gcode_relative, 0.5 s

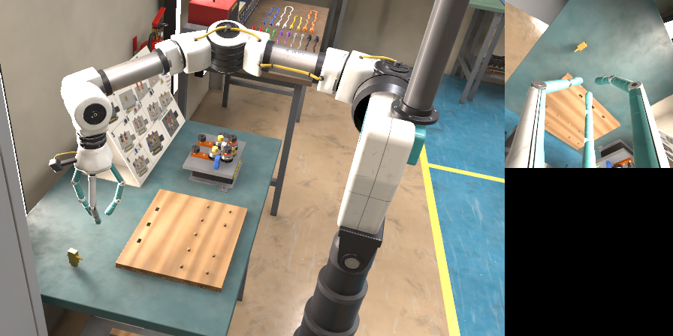R 599 103 119, -2 -1 -100, 40 -92 0, 29, tips 0 -21 199, 18 11 199, -18 10 199. Camera 86 879 918, 17 -80 -57, -95 -29 12

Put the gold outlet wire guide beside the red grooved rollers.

G91 G1 X24.0 Y51.3 Z-37.9 A0.3 B-0.3 C2.4 S29.1
